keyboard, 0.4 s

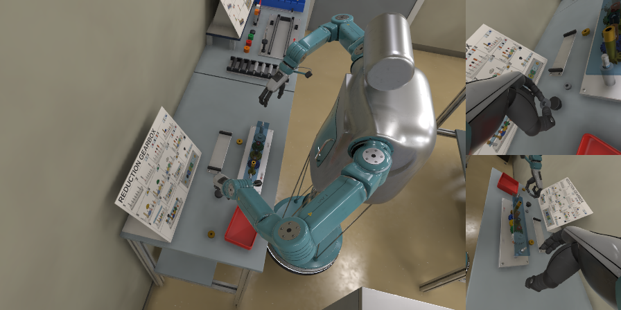R 221 1001 980, -1 100 0, -80 0 -59, 68, tips 15 5 125, 21 88 125, 4 88 126. L 17 1108 580, 1 100 0, 64 0 -77, 7, tips 18 -31 107, 18 -61 108, 6 -44 63. Base. Camera 1180, 4 82 56, 100 -5 0

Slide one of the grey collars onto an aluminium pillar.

L> d75 r31 w47 q8 x7
